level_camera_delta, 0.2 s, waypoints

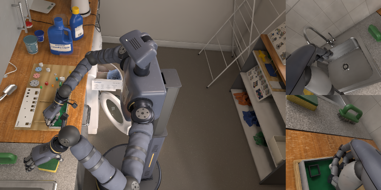R -355 1410 918, -8 99 -10, -60 -13 -79, 0, tips 17 40 103, 20 52 104, 6 43 72, -9 41 63, -21 39 57. L -251 1029 497, 0 100 0, 99 0 17, 96, tips 15 12 123, 21 -106 124, 4 -106 125, -13 -107 122, -28 -104 102. Base. Camera 1431, 10 76 65, 99 -13 0

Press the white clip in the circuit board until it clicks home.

R499486499500500500501t500501500i499500500m500500500r499500501l500500500 L499501500500500500500 B500500500
